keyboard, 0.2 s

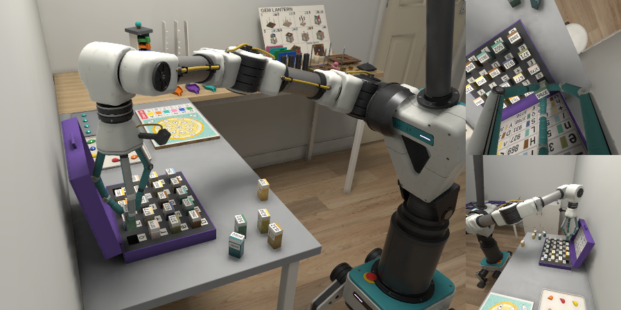R -195 483 621, 0 100 0, -59 0 -81, 18, tips 0 -16 199, 12 7 199, -14 8 199. Base. Camera 594, 1 49 87, 100 -3 0

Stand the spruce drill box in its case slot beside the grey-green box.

> f5 s1 j1 x15
